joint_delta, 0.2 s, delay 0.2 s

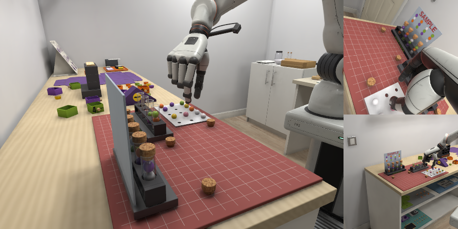R joints 35 12 105 29 60 -103, 585 -206 99, 4 1 -100, 89 45 4, 27, tips 21 33 177, 21 101 178, 9 62 105, -14 57 94, -30 55 84. Torso joints 427. Camera 1007 302 277, -52 -78 -35, -83 56 -2

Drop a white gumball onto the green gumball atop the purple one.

R520472585534473446499t500500500i500499500m500500501r500500500l500500500
